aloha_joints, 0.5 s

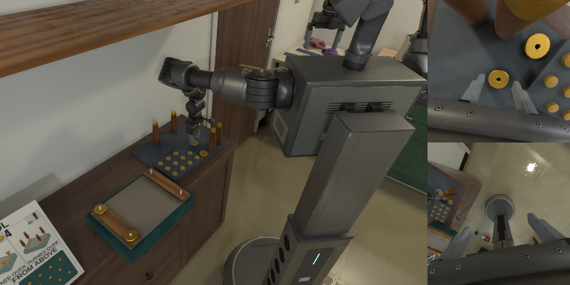R joints 160 8 -123 113 -40 55 -160, 380 -70 581, 0 0 -100, 0 -100 0, 110. L joints 77 46 -122 84 -49 -5 7, 484 413 40, 0 0 -100, -85 52 0, 55. Torso joints 876. Base. Camera -652 525 970, 76 -14 -64, -14 -99 6
[1.348, 0.796, -2.127, 1.462, -0.850, -0.086, 0.128, 0.50, 2.784, 0.143, -2.145, 1.975, -0.698, 0.965, -2.790, 1.00, 0.876, 0.000, 0.000, 0.000]

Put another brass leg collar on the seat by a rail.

[1.307, 0.779, -2.127, 1.410, -0.816, -0.079, 0.104, 0.50, 2.784, 0.144, -2.145, 1.975, -0.698, 0.965, -2.790, 1.00, 0.876, 0.000, 0.000, 0.000]
